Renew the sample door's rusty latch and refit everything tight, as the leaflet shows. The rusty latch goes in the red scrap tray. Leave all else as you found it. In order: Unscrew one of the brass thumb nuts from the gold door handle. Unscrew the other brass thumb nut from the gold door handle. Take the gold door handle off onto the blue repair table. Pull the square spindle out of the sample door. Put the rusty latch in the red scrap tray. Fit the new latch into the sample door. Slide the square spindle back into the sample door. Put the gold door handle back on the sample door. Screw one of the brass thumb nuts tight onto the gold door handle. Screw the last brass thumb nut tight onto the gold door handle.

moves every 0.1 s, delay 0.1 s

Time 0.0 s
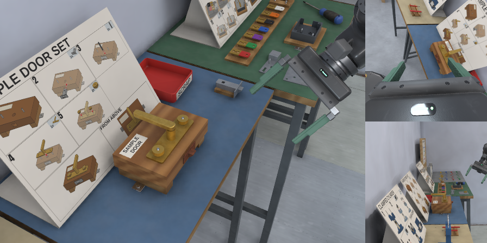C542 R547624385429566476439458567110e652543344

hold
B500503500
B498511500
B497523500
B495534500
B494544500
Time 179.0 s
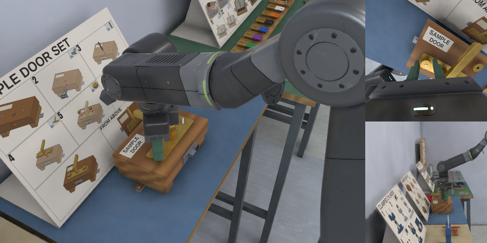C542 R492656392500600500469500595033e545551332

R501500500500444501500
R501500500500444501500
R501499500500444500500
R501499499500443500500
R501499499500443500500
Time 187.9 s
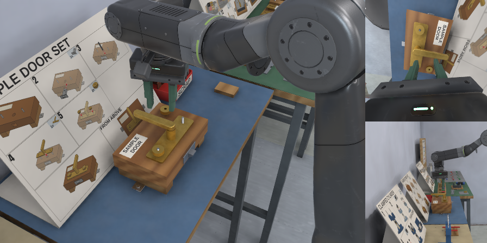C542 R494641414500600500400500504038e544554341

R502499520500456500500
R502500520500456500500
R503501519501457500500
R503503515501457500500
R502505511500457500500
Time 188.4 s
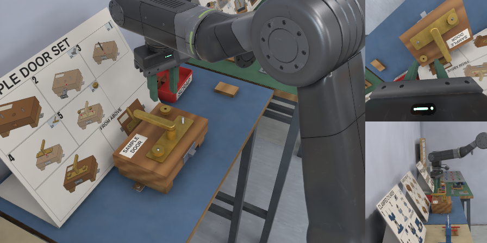C542 R494642425500600500428500431041e541558348

R501509507500457500500
R501512504501458500500
R501512501501461500500
R501511500500467500500
R501507500500480500500
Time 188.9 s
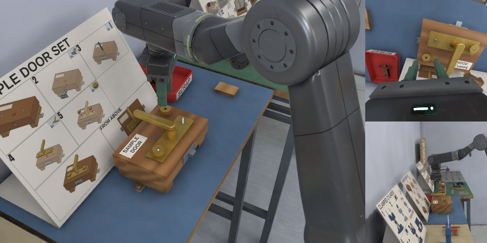C542 R494648427500600500493500400041e539560351

R501502499
hold
hold
R501505499500500500497
R502511499500500500495
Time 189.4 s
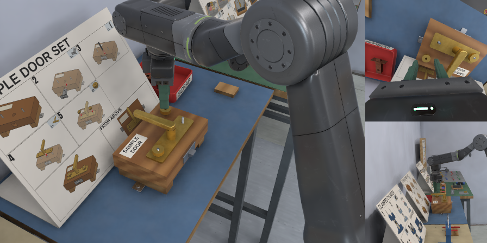C542 R495649427500600500499500400041e539560351

R501515499
R501514499
R501513499
R501511500
hold
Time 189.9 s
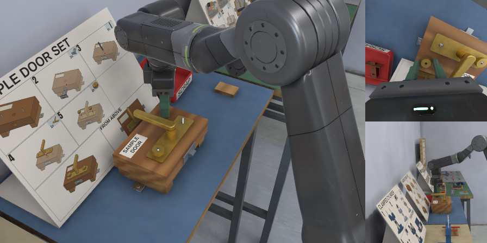C542 R495657427500600500499500400036e537561353

R500502499
hold
R501499499500500501464
hold
hold
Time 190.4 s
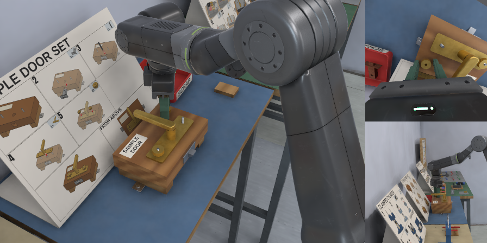C542 R495657427499600500499500400034e538561353

hold
hold
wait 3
R501491499
R502483498
R508477493
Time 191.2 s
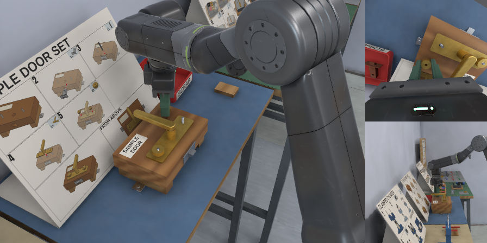C542 R495653426499600500499500400024e538561352

R515478486500501500500
R521485480
R524495478
R518504484
R510508491
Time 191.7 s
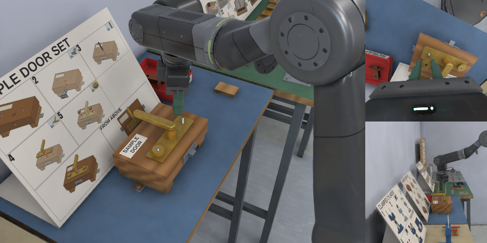C542 R504649418499600500498500400024e547554343

R504506496
hold
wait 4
R500500499
hold
hold
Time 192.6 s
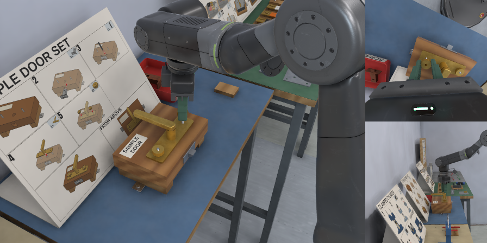C542 R505651417499600500498500400024e547554343

hold
R501500499
R502502499
R502503499
R501504499
R501505499
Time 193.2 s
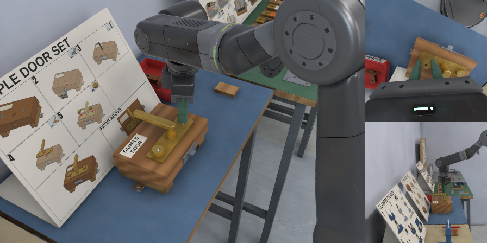C542 R505653417499600500498500400024e546554344

R501505499
R501504499
R500504499
R500504499
hold
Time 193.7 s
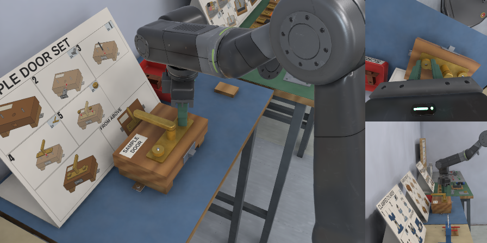C542 R505655417499600500498500400024e546555345

R501500499
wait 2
R501500499500521499500
R501500499500542500500
R501500499500550500500
R501500499500551500500
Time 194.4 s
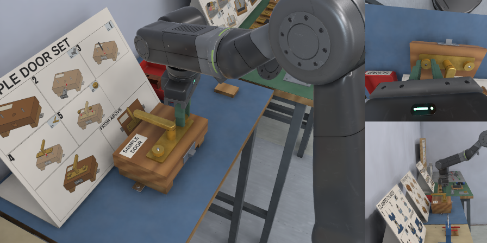C542 R505655417500600500443500418024e545555345

R501500499500551500500
R501500499500551500500
R501500499500551500500
R501500499500551500500
R501500499500551500500
